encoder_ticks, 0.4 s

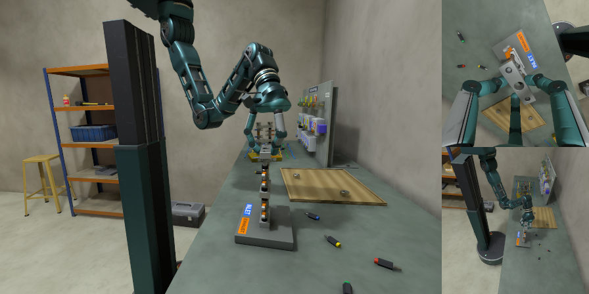R joints 34 22 113 -18 -97 -160, 419 -272 226, 0 0 -100, -46 89 0, 33, tips 0 -24 152, 23 13 153, -20 12 152. Torso joints 830. Base. Camera 410 -810 342, -21 96 -20, 98 21 -3
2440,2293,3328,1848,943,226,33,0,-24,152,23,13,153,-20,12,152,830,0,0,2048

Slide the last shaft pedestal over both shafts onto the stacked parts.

2440,2286,3321,1849,956,230,17,0,-21,151,15,8,150,-15,9,150,830,0,0,2048
